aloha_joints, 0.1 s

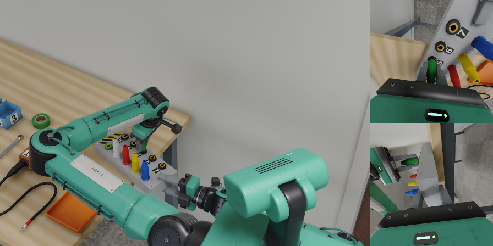R joints 52 -19 -89 66 -5 4 -33, 417 474 22, 2 100 -1, 0 -1 -100, 40. L joints -43 100 36 105 81 -86 108, 493 584 72, 2 26 -97, -100 10 1, 21. Torso joints 523. Camera -701 -144 1438, 66 32 -68, 43 -90 0
[-0.748, 1.750, 0.629, 1.841, 1.408, -1.497, 1.878, 0.19, 0.912, -0.323, -1.555, 1.158, -0.085, 0.074, -0.582, 0.36, 0.523]

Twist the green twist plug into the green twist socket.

[-0.743, 1.741, 0.630, 1.847, 1.401, -1.495, 1.868, 0.00, 0.906, -0.324, -1.549, 1.155, -0.090, 0.087, -0.589, 0.27, 0.523]
